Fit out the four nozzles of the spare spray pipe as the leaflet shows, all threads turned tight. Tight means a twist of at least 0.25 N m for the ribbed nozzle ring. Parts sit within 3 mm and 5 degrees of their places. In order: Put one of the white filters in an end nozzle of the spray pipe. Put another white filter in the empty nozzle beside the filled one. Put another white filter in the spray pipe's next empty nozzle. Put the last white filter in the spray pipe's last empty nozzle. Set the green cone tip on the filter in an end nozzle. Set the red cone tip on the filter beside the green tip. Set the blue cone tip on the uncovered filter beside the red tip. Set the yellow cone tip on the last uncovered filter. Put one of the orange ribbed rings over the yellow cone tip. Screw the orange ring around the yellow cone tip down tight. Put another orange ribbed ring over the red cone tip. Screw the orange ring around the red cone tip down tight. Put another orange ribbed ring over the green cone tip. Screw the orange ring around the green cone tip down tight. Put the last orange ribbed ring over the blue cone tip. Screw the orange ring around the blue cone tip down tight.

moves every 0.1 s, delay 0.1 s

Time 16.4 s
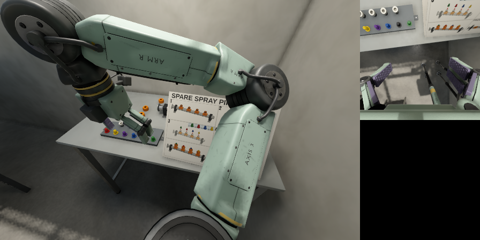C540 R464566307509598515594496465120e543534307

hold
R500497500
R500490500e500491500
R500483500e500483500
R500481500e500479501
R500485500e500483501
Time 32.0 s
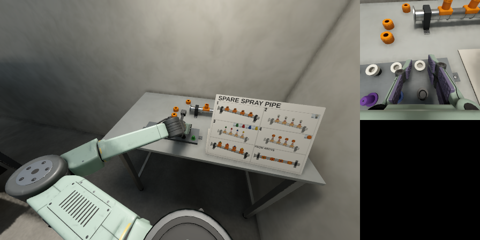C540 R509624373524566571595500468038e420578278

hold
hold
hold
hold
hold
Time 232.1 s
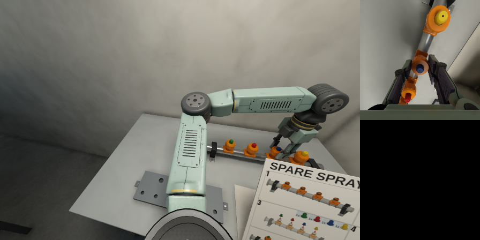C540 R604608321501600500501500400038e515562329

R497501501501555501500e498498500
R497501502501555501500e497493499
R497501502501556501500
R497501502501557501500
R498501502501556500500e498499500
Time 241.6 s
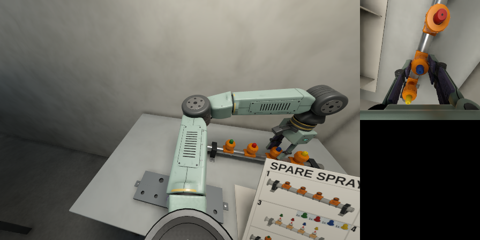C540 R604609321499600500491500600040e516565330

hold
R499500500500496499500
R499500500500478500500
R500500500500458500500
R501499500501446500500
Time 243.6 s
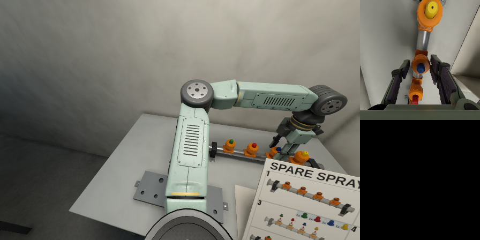C540 R604609321500600500501500400048e514551326

R500500500500444500500e500501500
R500500499500444500500e501503501
R500500500500443500500e501500500
R500500500500445500500e501502501
R500500500500444500500
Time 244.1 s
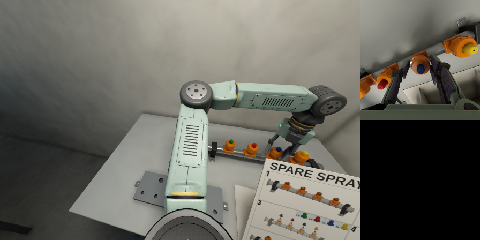C540 R604609321500600500584500446048e513551326

R500500500500444500500e501497499
R500500500500444500500e501502500
R500500500500444500500
R500500500500443500500e500493497
R500499500500447500500
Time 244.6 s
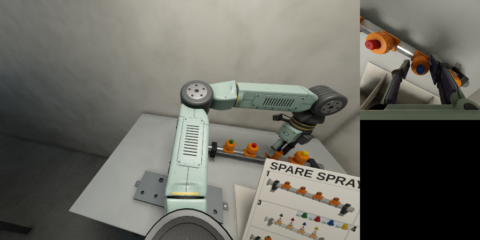C540 R604609321500600500591500540048e513551326

R500500500500466500500
R500500501500486500500
R500500500
R500499500500500500479
R500500500
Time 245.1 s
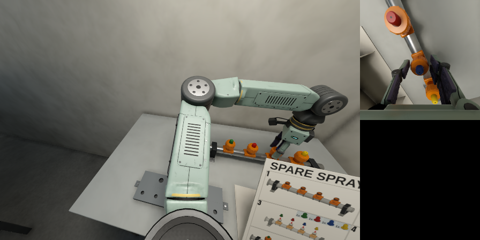C540 R604609321500600500560500580048e514548325

hold
hold
hold
hold
R500500500500504500500
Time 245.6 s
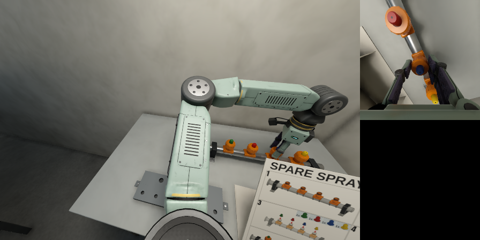C540 R604609321499600500560500580038e514548325

R500500500500522500500
R500500500500542500500
R500500500500554500500
R500500500500555500500
R500500499500555500500
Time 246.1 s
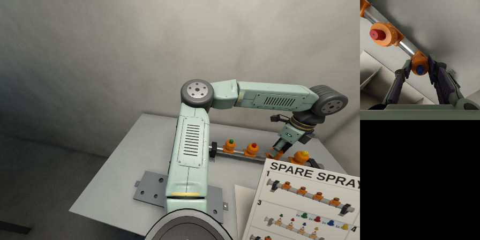C540 R604609321500600501594500533038e514552326

R499500499500556500500
R499500499500556500500
R499500499499555500500e501516505
R498501499499556500500
R498501499500556501500
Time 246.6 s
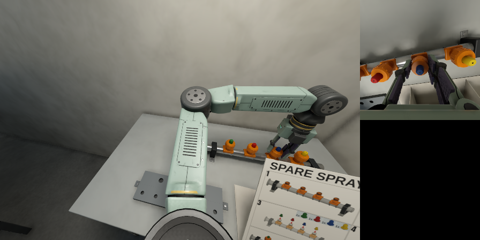C540 R604609321501600501586500448038e514558328

R497501499500556501500
R497501500500556501500
R497501500500555501500
R497501501500555501500
R497501501500556501500e499500500
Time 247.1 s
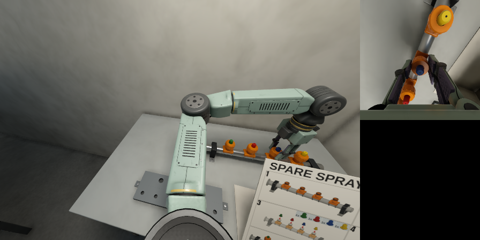C540 R604610321501600500505500400038e515564330

R496501501501555501500
R496501502501556501500
R497501502501557501500
R497501503501555501500e500496499
R497501503501555501500e498490498
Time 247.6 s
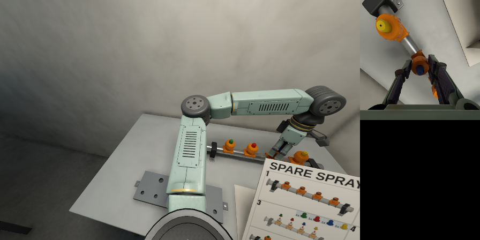C540 R604610320501600499419500442038e515566330

R497501503501555501500
R498501504501556501500
R498501504501555500500e500503501
R499501504501554500500e498493499
R499501504501555500500e498494499
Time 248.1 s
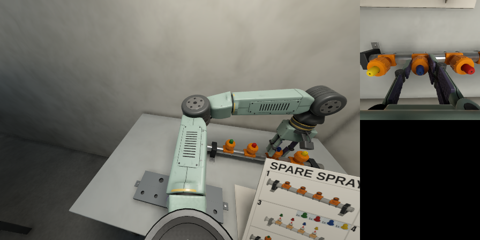C540 R604610320500600499406500535038e516565330

R499501503501555500500
R498501501501550500500
R498501502501542500500
R499501502501533500500
R498501502501526501500
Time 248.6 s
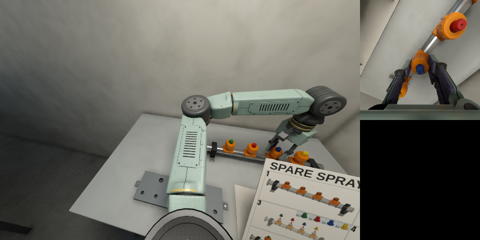C540 R604610321500600500472500596039e516566330

R498501502500516501500
hold
hold
hold
R499501502501500500518
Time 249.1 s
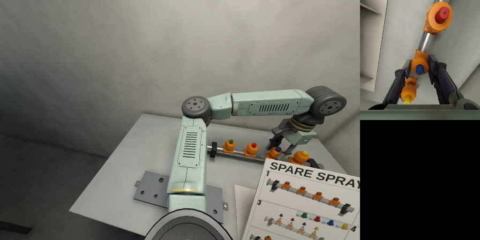C540 R604610321500600500490500599038e516566330

hold
hold
R500500500
hold
hold
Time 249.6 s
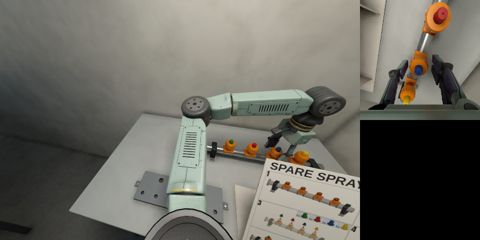C540 R604610321500600500490500599056e516566330

R500495499500500500518
R500485499
R500475500501500499500
R500468500502500497500
R499465500504500494500
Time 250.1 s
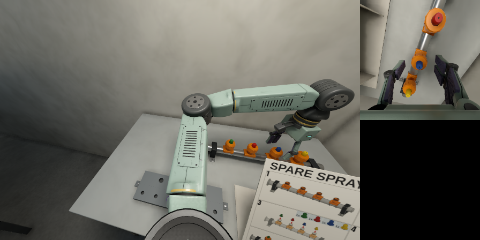C540 R604603321501600501490499599074e516564329

R498465499508500490500
R497467498510500488500
R495467495511500486500
R492469493511500486500
R488471491510500487500
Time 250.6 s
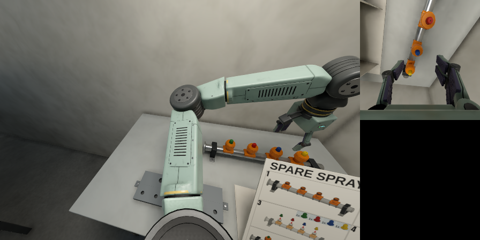C540 R602585319520597516488486598074e507556328

R485475488510500487500
R482480486510500487500
R480486484510500488500
R482492486508500490500
R488498490505500493500
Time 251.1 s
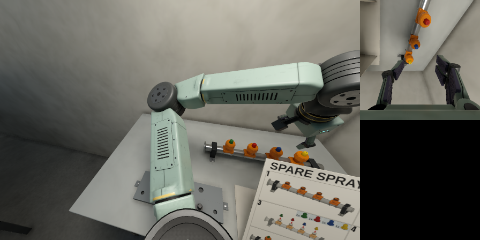C540 R593575313541585533483471594074e491552326

R495500496
hold
hold
hold
hold
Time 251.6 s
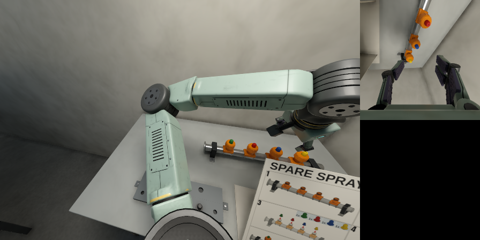C540 R591574311545582536482469593074e486554326

hold
hold
hold
hold
hold
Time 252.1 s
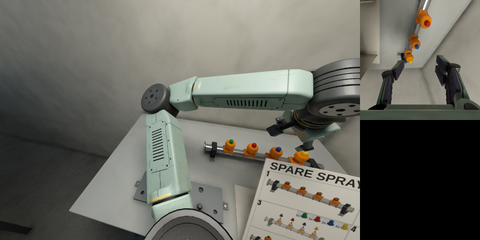C540 R591574311545582536482469593074e487554326

hold
hold
hold
hold
hold
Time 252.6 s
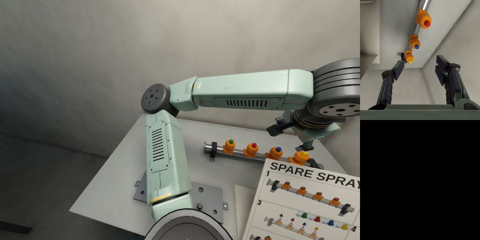C540 R591574311545582536482469593074e487554326

done
